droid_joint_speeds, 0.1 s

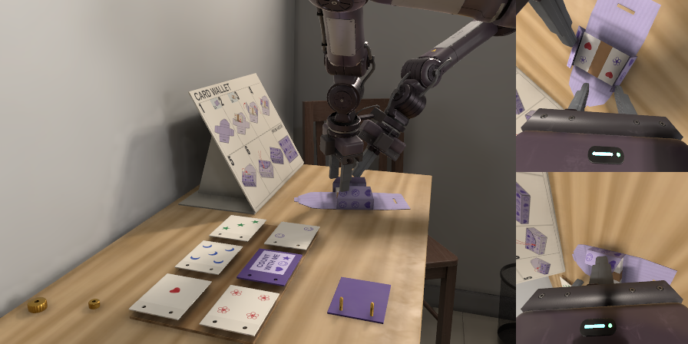R joints 90 29 -119 101 -28 -14 22, 515 12 52, 34 45 -83, -63 -54 -55, 0. L joints 103 36 -125 105 -47 -1 37, 495 118 64, 16 -19 -97, -85 47 -24, 46. Torso joints 731. Base. Camera -109 1010 406, 66 -69 -29, -72 -69 -1

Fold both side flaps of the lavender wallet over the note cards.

[-0.21, 0.02, -0.19, 0.23, 0.67, -0.74, -0.27, 1.00, -0.07, -0.37, -0.07, -0.31, 0.11, 0.10, -0.56, 0.58, 0.004, 0.000, 0.000, 0.00]
